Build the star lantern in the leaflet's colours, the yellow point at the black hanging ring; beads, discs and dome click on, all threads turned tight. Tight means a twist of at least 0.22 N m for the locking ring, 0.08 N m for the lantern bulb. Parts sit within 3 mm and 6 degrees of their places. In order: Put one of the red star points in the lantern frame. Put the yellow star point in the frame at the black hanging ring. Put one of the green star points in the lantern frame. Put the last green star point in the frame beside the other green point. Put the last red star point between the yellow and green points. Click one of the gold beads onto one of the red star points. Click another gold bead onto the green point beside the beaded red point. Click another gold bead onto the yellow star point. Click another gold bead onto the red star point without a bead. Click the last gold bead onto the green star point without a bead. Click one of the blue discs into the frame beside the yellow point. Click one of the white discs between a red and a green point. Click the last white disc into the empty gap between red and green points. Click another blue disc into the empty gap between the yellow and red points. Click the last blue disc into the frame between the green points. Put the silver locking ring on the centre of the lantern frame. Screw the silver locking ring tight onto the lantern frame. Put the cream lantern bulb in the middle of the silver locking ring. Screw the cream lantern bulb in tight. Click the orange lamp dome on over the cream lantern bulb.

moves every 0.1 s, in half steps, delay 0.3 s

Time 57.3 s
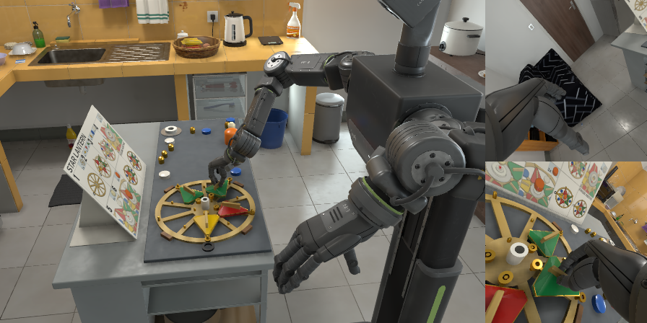C532 R478692528498600501416498554004t512531605i519546605m505548605r491536547l482535543e530611573 L524602347500600500599500512080t513510603i518411604m503410605r489410602l476412586e621570344

R502516501
R502514501
R502510501
hold
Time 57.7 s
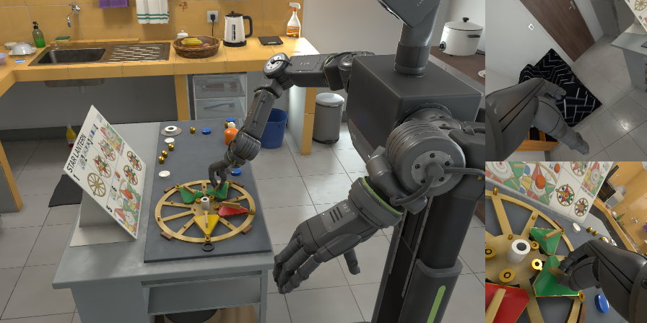C532 R478695528498600501416498554004t512531605i520546606m505548605r491536547l482535543e530612572 L524602347500600500599500512080t513510603i518411604m503410605r489410602l476412586e621570344

hold
hold
Rt502507498i499495498m500498499
Rt500499500i500499500m500499500
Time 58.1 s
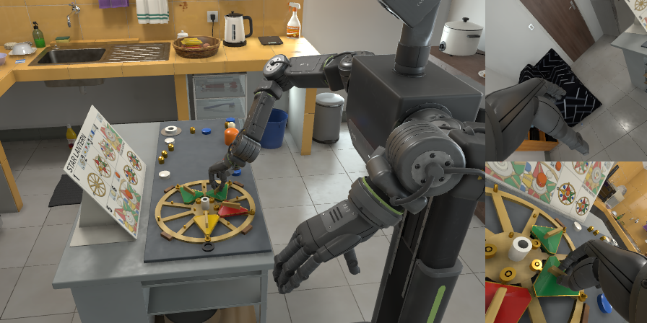C532 R478696528498600501416498554004t512531605i520546606m505548605r491536547l482535543e530613572 L524602347500600500599500512080t513510603i518411604m503410605r489410602l476412586e621570344

Ri500501500m500501500
Rt500499500i500502500m500502500
Rt500498500i500503500m500503500
Rt500498500i500503500m500503500
Rt500492500i500509500m500508500r500498502l500499503
Rt501491500i499509500m500508500r501498503
Rm500506500r500499506l500498505
Rt501497500r500500504l500500503
Rr500499503l500500503
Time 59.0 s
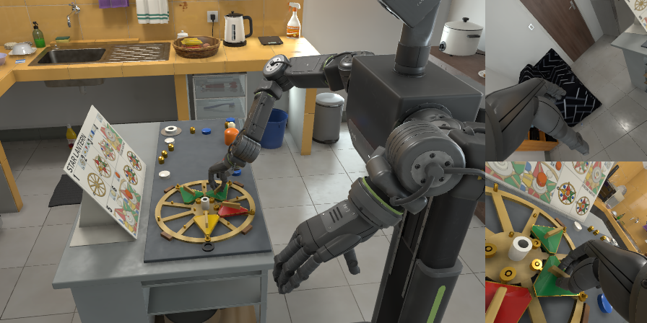C532 R478696528498600501416498554013t512527605i521551606m505553605r491536548l482535543e530613572 L524602347500600500599500512080t513510603i518411604m503410605r489410602l476412586e621570344

Rr500499502
Rr500500502
Rl501500501
Rr500500501
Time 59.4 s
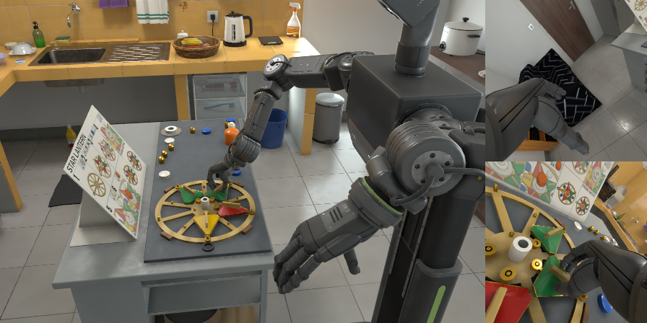C532 R478696528498600501416498554026t513520605i520558606m505559606r492533554l481534549e530613572 L524602347500600500599500512080t513510603i518411604m503410605r489410602l476412586e621570344

Rr500500501
R503490499l500499501
R503476499
R504462515500494500500e514474519
R511456545502484501500e542460542
R514462577501476503500
R519476599501468503500
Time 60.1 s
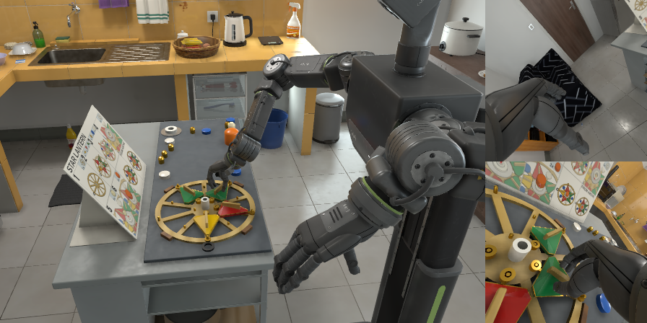C532 R478695528498600501416498554026t513520605i520558606m505559606r491534556l482533550e530613572 L524602347500600500599500512080t513510603i518411604m503410605r489410602l476412586e621570344

R520488600501468503500
R517496586502472501500
R514498559500480500500
R507498533
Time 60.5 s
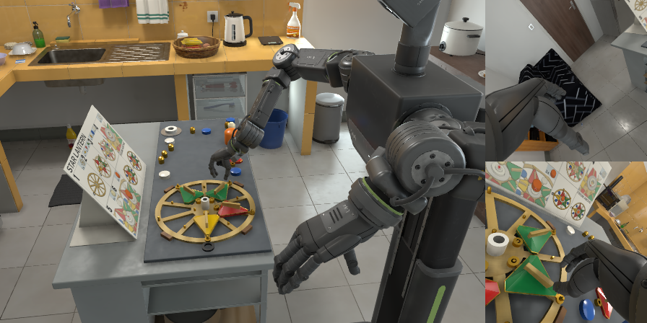C532 R480689538497600501410497543026t513520605i520558606m505559606r491534556l482533550e538607579 L524602346500600500599500512080t513510603i518411604m503410605r489410602l476412586e621570344

R504498515
hold
hold
hold
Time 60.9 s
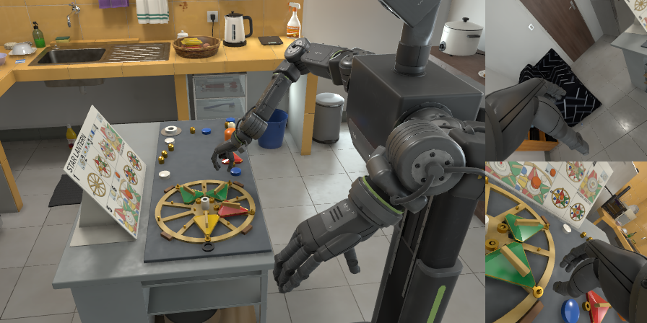C532 R481689548497600501406496534026t513520605i520558606m505559606r491534556l482533550e548603585 L524602347500600500599500512080t513510603i518411604m503410605r489410602l476412586e621570344

hold
Re504508501
Re513520502
Re519526503
Re522528503
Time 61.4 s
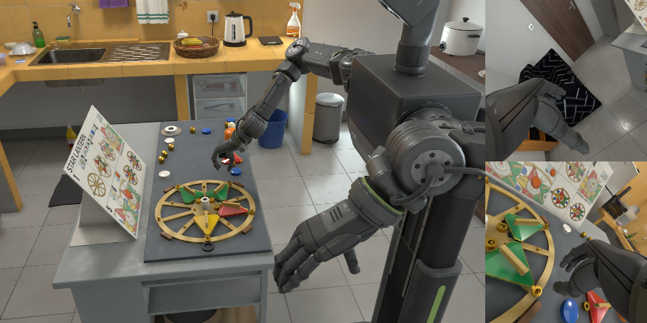C532 R481689548497600501406496533026t513520605i520558606m505559606r491534556l482533550e549603585 L524602347500600500599500512080t513510603i518411604m503410605r489410602l476412586e621570344

Re522528503
Re523532501
Re523532501
Re524534499
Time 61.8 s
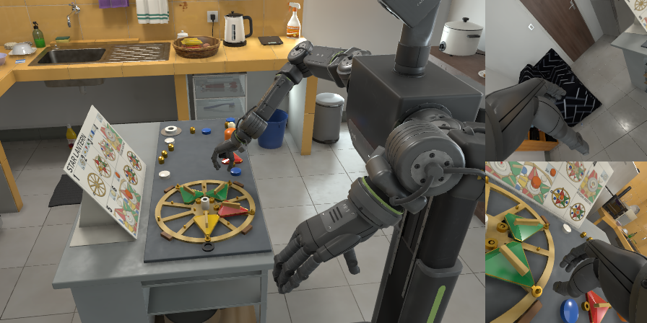C532 R481689548497600501406497533026t513520605i520558606m505559606r491534556l482533550e551606585 L524602347500600500599500512080t513510603i518411604m503410605r489410602l476412586e621570344

R500498500e524532499
Re528538497
Re532546495
Re537556491
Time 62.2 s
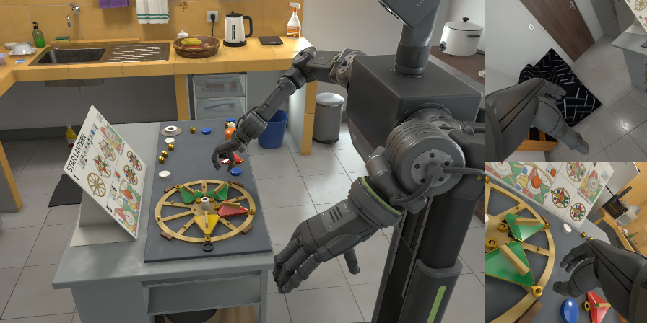C532 R481689548497600501406497533026t513520605i520558606m505559606r491534556l482533550e554611586 L524602347500600500599500512080t513510603i518411604m503410605r489410602l476412586e621570343

Re542564487
Re549574480
Re556588470
Re560602456
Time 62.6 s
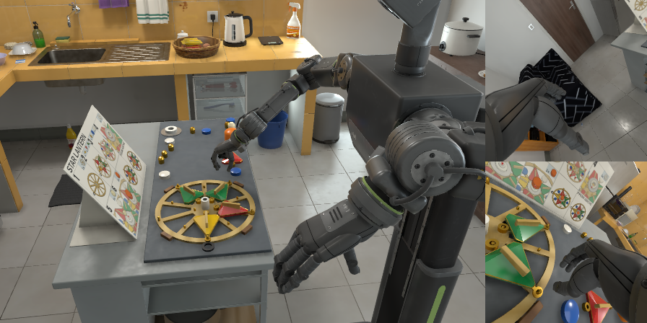C532 R481689548497600501406497533026t513520605i520558606m505559606r491534556l482533550e559617585 L524602347500600500599500512080t513510603i518411604m503410605r489410602l476412586e621570343

Re563614441
Re561622423
Re557624403
Re544606404
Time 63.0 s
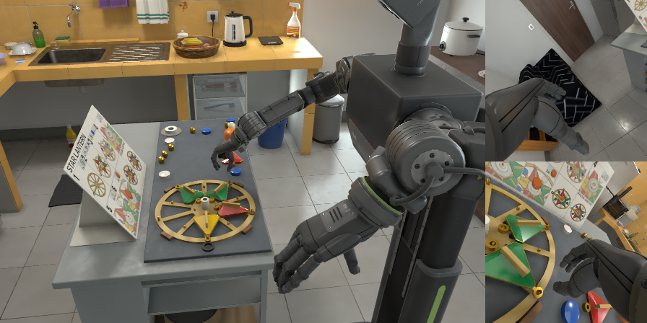C532 R481689548497600500406497533026t513520605i520558606m505559606r491534556l482533550e567629581 L524602347500600500599500512080t513510603i518411604m503410605r489410602l476412586e621570343

hold
hold
R502500501502500501500
hold
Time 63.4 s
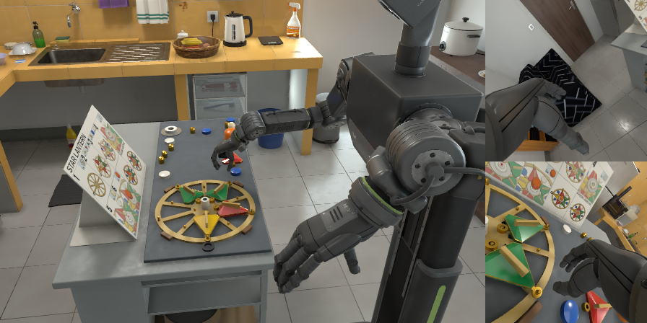C532 R481689548497600500406497533026t513520605i520558606m505559606r491534556l482533550e575647569 L524602347500600500599500512080t513510603i518411604m503410605r489410602l476412586e621570343

R502500501
hold
hold
R504500512500496500500
R506500530500490500500
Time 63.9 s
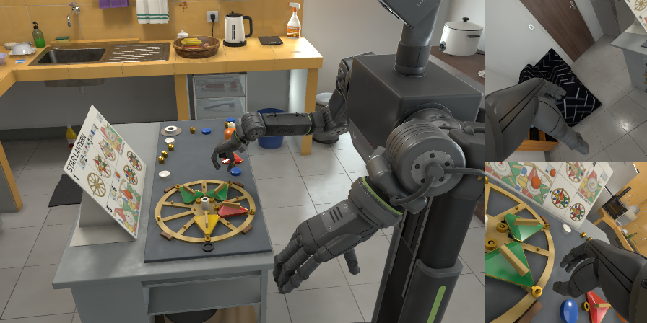C532 R481689548496600501406496533026t513520605i520558606m505559606r491534556l482533550e577652564 L524602347500600500599500512080t513510603i518411604m503410605r489410602l476412586e621570343

R512500561501480503500
R517502590501470503500
R523504621501462503500
R527504640501454503500
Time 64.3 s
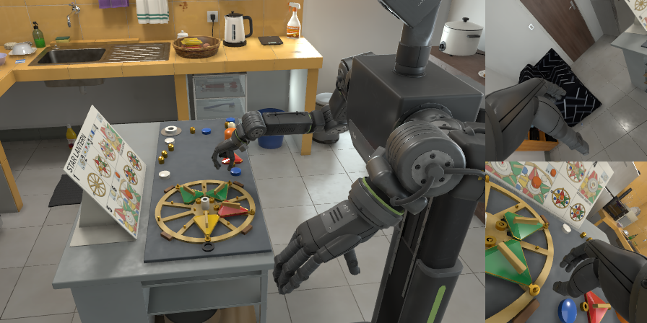C532 R482689550496600501405496531026t513520605i520558606m505559606r491534556l482533550e577651565 L524602346500600500599500512080t513510603i518411604m503410605r489410602l476412586e621570343

R527504645501452503500e519380580
R523502640499456504500
R516504616499464504500
R513504590499474504500
